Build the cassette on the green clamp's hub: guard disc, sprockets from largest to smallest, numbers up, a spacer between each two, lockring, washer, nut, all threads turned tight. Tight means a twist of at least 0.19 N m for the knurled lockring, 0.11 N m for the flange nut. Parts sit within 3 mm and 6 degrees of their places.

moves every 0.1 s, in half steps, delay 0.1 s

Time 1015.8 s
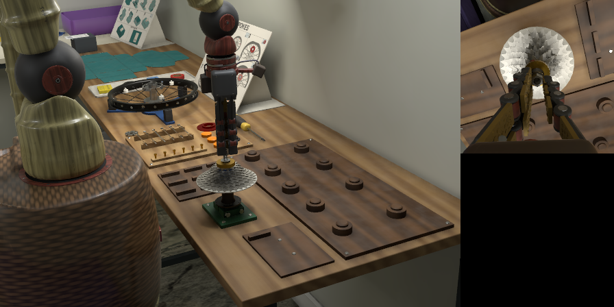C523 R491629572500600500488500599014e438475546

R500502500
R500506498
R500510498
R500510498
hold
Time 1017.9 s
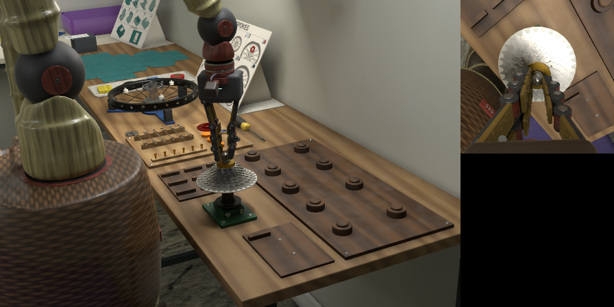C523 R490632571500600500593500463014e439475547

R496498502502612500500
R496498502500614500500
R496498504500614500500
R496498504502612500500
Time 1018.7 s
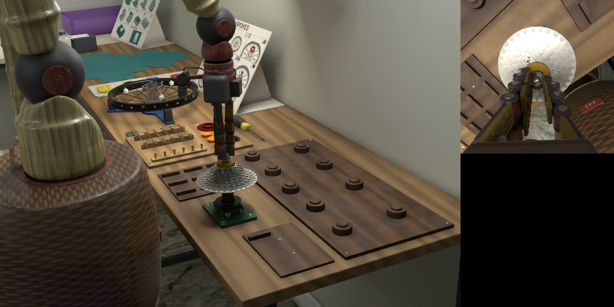C523 R489632573500600500458499409014e439475547

R500498504500612498500
R502498504500612498500
R502498502502612500500
R502498502502614498500
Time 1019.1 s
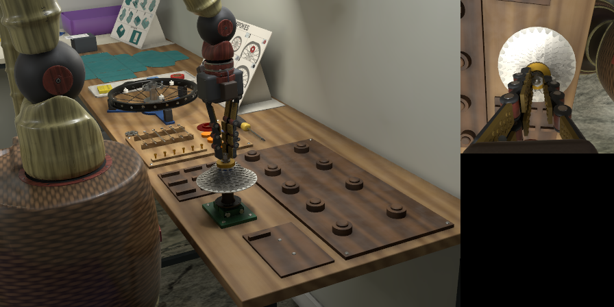C523 R490632573500600499410499457014e439476548

R502498502500614498500
R502498500500612498500
R502498500500612498500
R502498498500612498510
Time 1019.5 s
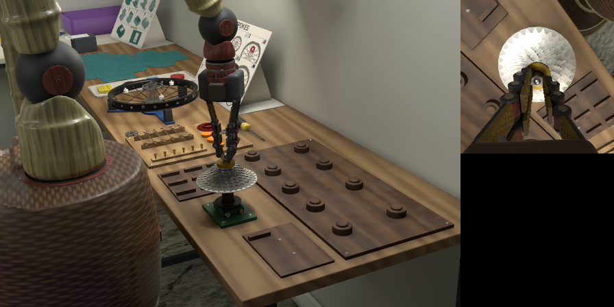C523 R490632573500600499411500545014e440476548

R502498498500580500508
R500498500502538500500
hold
hold
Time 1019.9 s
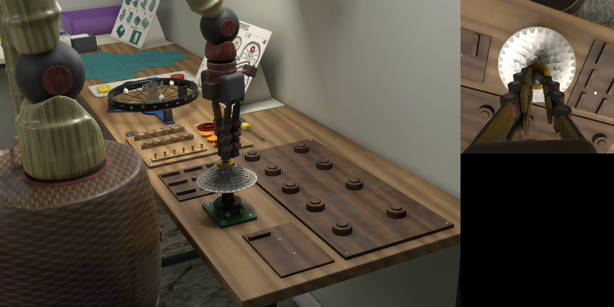C523 R491632573500600500433500574015e440476548

hold
R498496496500498500500
R498496496500468500500
R498498498500424500500
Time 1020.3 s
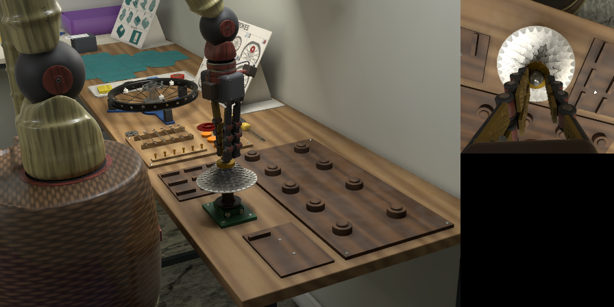C523 R491632573500600500431500573022e440476548

R496498500500398500500
R494498501502390500500
R494496499502388500500
R496496496500388500500
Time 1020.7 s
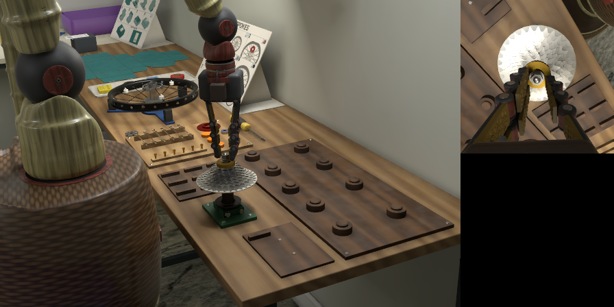C523 R490632574500600500400500498022e439476548

R495496494500390500500
R495498494500390500500
R495498494502390500500
R495498494500388502500
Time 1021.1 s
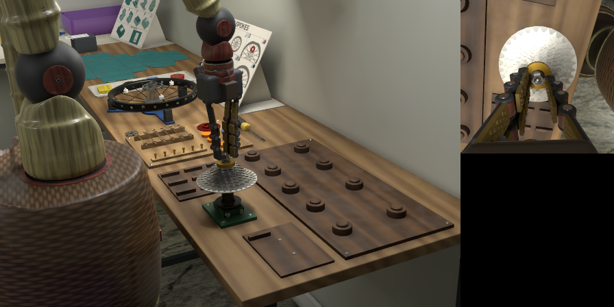C523 R489632573501600500425500434022e439476548

R497496494500388502500
R497496494500388500500
R497496494502390500500
R497498494500390500500
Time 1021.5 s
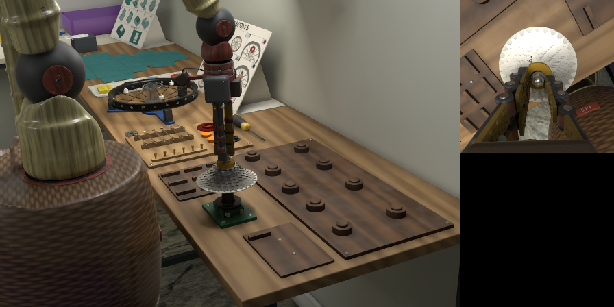C523 R489632572500600500496500400022e439475547

R501498494500390500500
R501498494500388500500
R503496494502388500500
R501496494500390500500
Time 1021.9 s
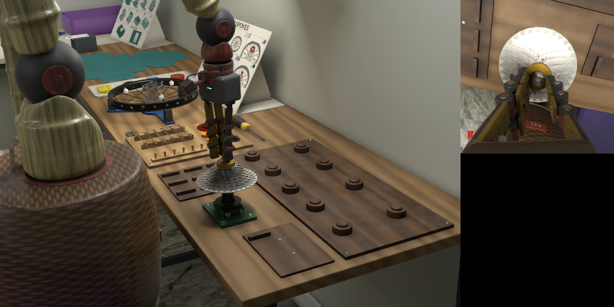C523 R489632572500600500569500428022e439475547

R504498496500390500500
R502498498500388500500
R504498498500388500500
R502496498500390500500
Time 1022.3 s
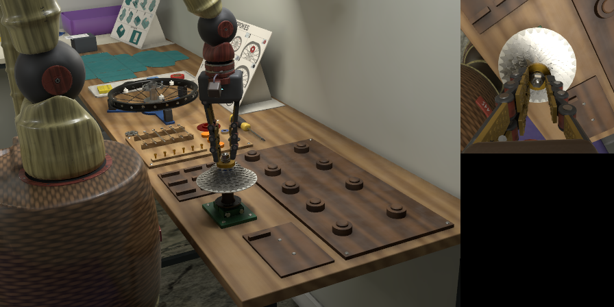C523 R490632571500600500600500500022e439476547

R502496498500390500500
R502498500502390500486
R502498500502388500500
R502498500500390500500
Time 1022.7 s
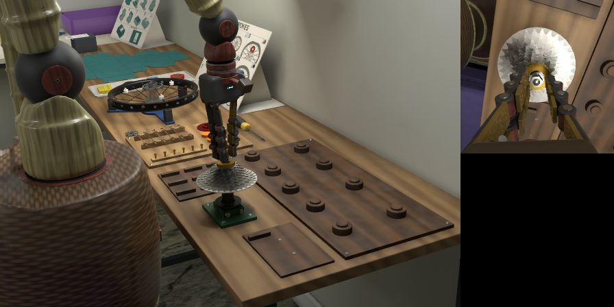C523 R491632572500600500562500578022e440476547

R500496500500420500500
R500496500500464500500
hold
R500496500502500500493
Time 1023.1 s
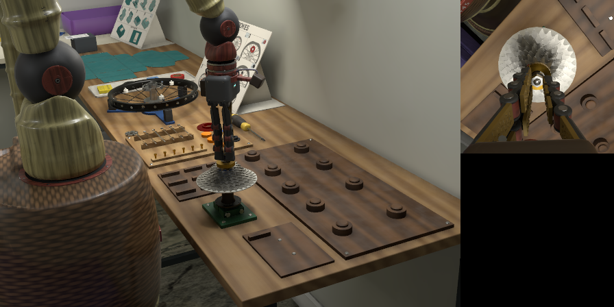C523 R491632572500600499530501595014e440476547

R500496500502502500493
R500496500500502498493
hold
hold
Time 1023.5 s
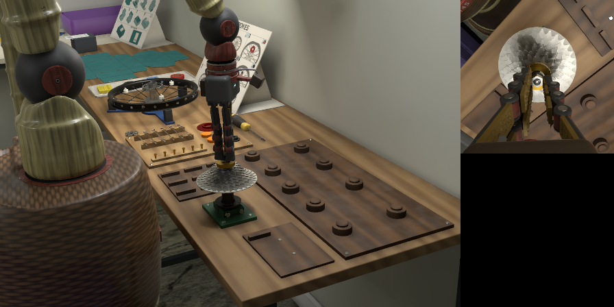C523 R491632572500600499530501595014e440476547

R500496498502546500500
R498498496502590500500
R498496496500612500500
R498496496500614500500
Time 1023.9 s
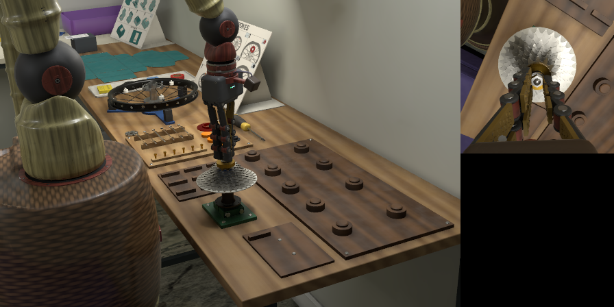C523 R491632572500600500565500576014e440476547

R496496496500612500500
R496496498500612498500
R496498498500612498500
R494498499500612500500
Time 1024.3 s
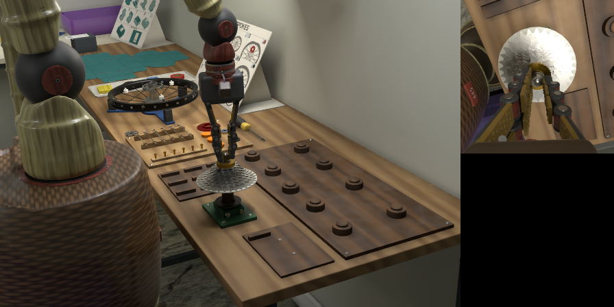C523 R490632571500600499600500495014e439476547

R494498501500612500500
R494496501500612500500
R496496500502610500500
R496498502502610500500
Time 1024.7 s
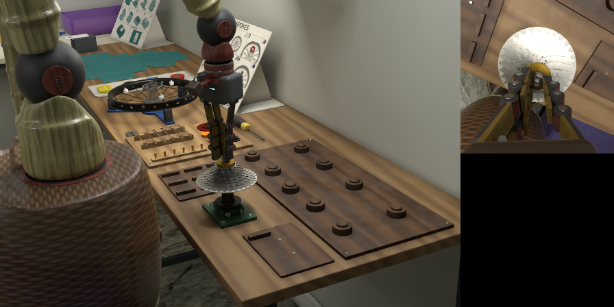C523 R489632572500600500565500424014e439475547

R496496502500610500500
R496496504500610500500
R496496504500612500500
R498496504500612500500
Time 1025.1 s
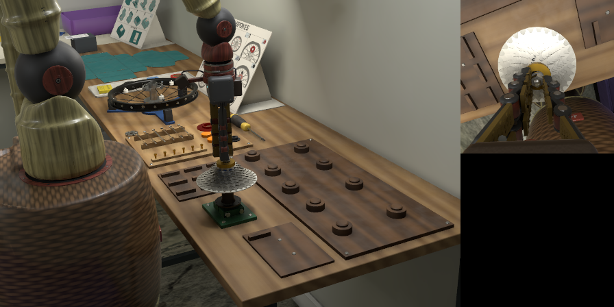C523 R489632572500600500491500400014e439475547

R498498504500610498500
R500498504500610498500
R500496504500610500500
R500496504502612500500
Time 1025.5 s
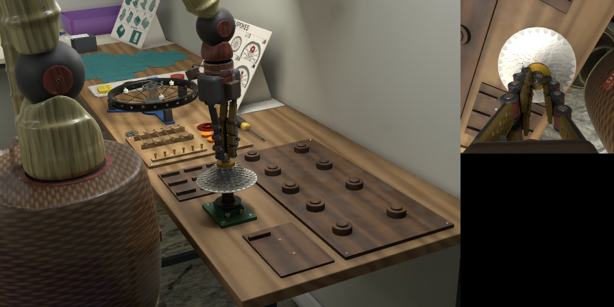C523 R489632573500600499422499437014e440476548

R502496502502612498500
R502496502500610498500
R502496502500610500500
R502498500500610500500
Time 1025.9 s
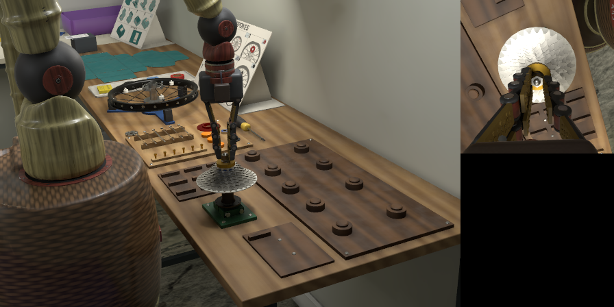C523 R490632573500600499400500503014e440476548

R502496500502612498500
R502496500500604498510
R502496500500566500508
R500496500500526500500
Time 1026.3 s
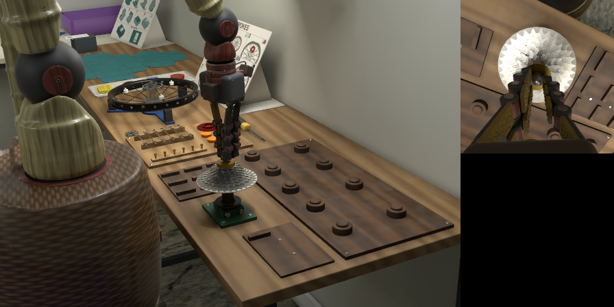C523 R491632573499600500431500572014e440476548

hold
hold
hold
R500498496500492500500
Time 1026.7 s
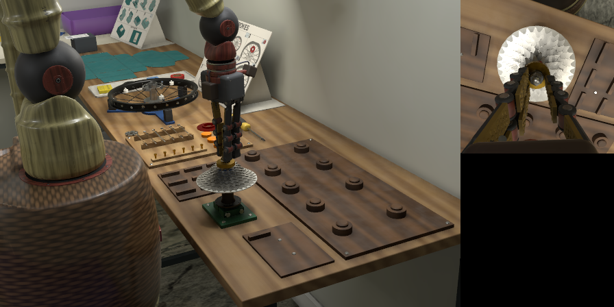C523 R491632573500600500433500574022e440476548

R498498498502454500500
R496498500502414500500
R494498499500394500500
R494496499500390500500
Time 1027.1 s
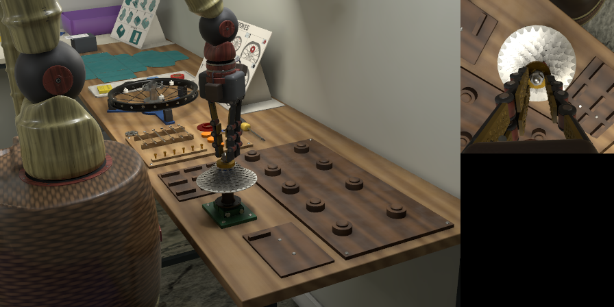C523 R491632573500600500409500541022e440476548

R494496499500388500500
R496496496502388500500
R495498494502388502500
R495498494500390502500
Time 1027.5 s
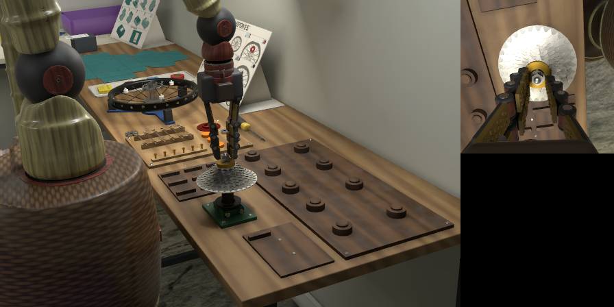C523 R490632573500600500407500462022e439476548

R495498494500390500500
R495496494500388500500
R497496494500388500500
R499496494502390500500
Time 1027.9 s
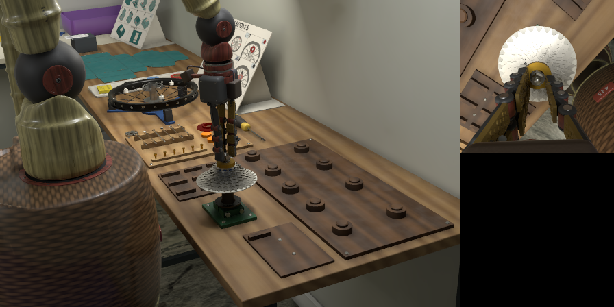C523 R489632573500600500473500404022e439475547

R499498494502390500500
R499498494500390500500
R501498494500388500500
R501496494500388500500
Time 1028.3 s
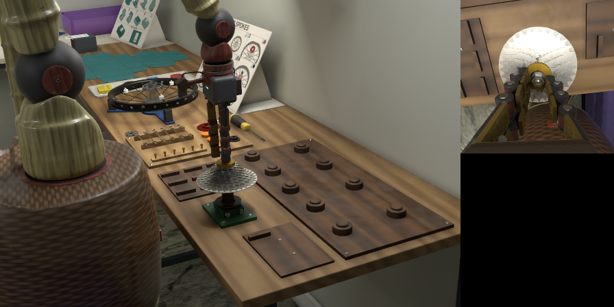C523 R489632572500600500541500409022e439475547

R501496494500390500500
R502496496500390500500
R504498496500388500500
R504498496500388500500
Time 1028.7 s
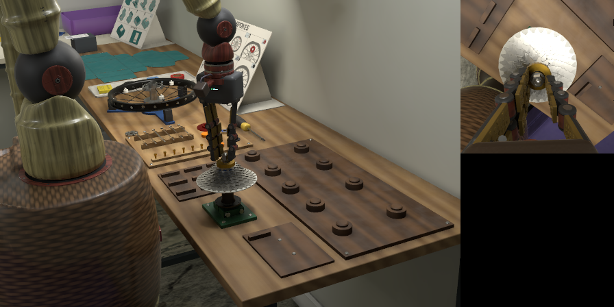C523 R490632571500600500597500477022e439476547

R502498498500390500500
R502496500502390500500
R502496500502388500500
R502498500500388500486
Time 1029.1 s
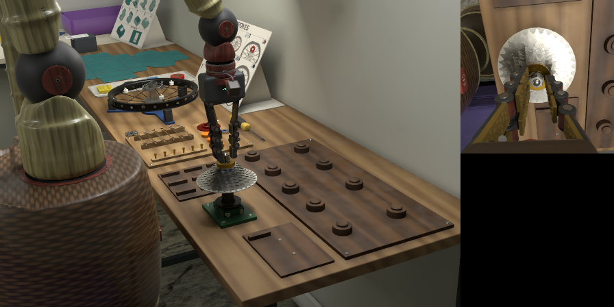C523 R491632572500600500584500554022e440476547

R500498500500390500500
R500498500500398500500
R500498500500434500500
R500498498500474500500
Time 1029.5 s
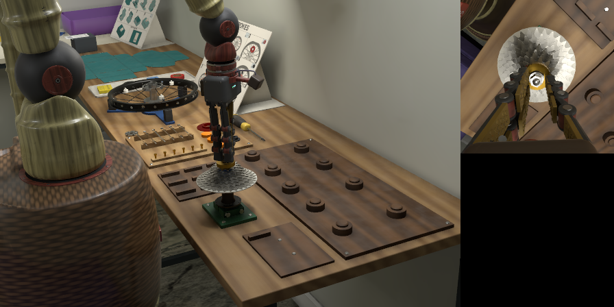C523 R491632572500600499532500595021e440476548

hold
R500496498502500500484
hold
hold
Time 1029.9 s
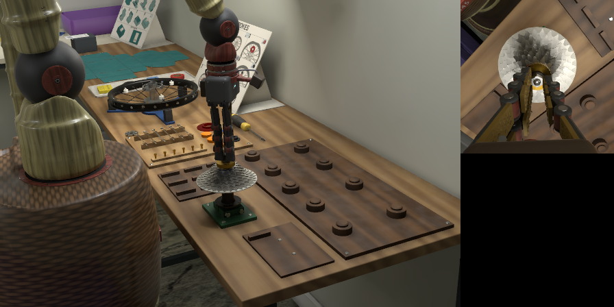C523 R491632572500600500529500596014e440476547

hold
R500496498500546500500
R498496496500590500500
R498496496500612498500
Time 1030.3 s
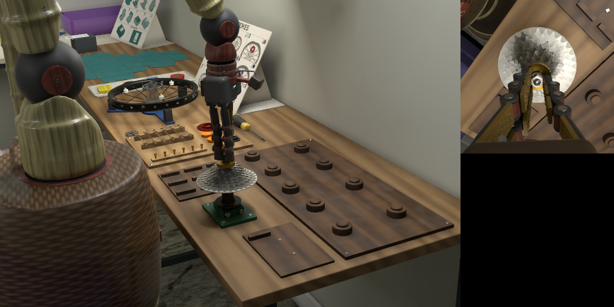C523 R491632572500600500557500582014e440476547

R498496496500614498500
R496496496500612500500
R496496496500612500500
R496496498500612500500
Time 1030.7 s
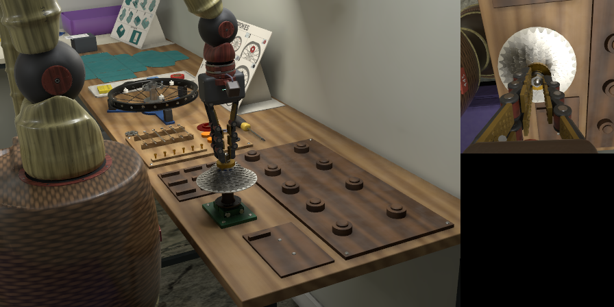C523 R490632571500600500599500515014e440476547

R494496499500612500500
R494496501500612500500
R494496501500612500500
R494496501500612500500
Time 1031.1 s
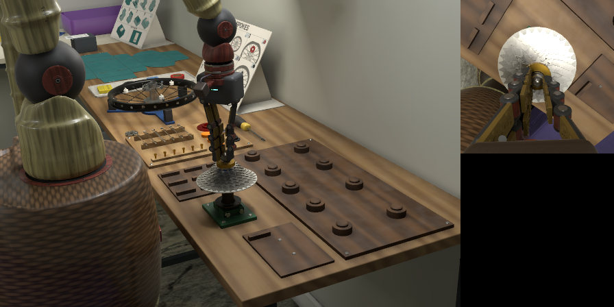C523 R489632571500600500579500439014e439476547

R496496502500612500500
R496496502500612500500
R496496502500610498500
R496496504500610498500
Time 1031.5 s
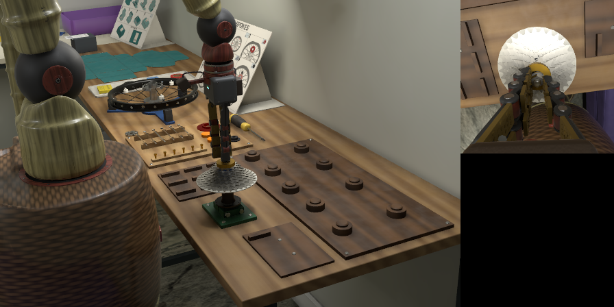C523 R489632572500600500510500401014e439476547

R498496504500612500500
R498496504502612500500
R500496504502612500500
R500496504500610498500
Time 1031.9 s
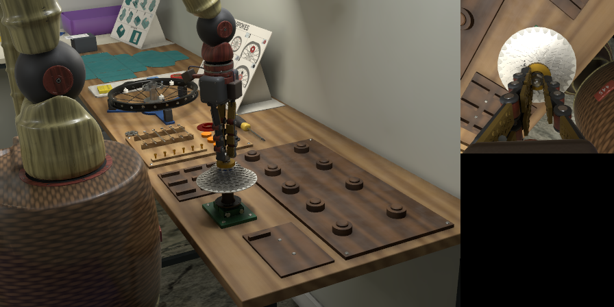C523 R489632573500600500435500424014e439476548

R500496504500610500500
R502496502500612500500
R502496502502612498500
R502496502500612498500
